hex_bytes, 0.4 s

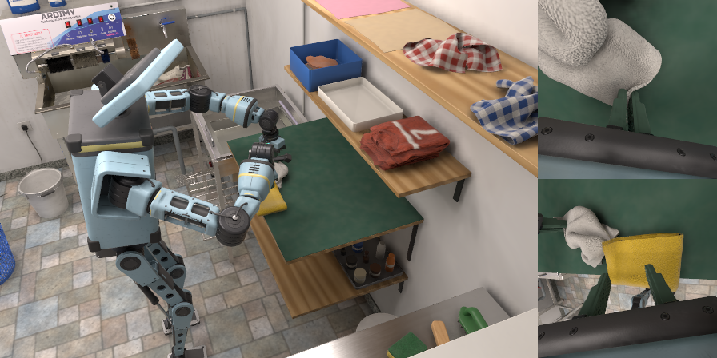R -58 1079 1305, 5 91 41, 42 36 -84, 50. L -36 1191 1567, 7 100 -7, -75 10 66, 5. Base. Camera 2092, -3 64 77, 100 5 0

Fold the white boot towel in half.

8008008008008008008B58047E480B8057FA7FEEFD800800800
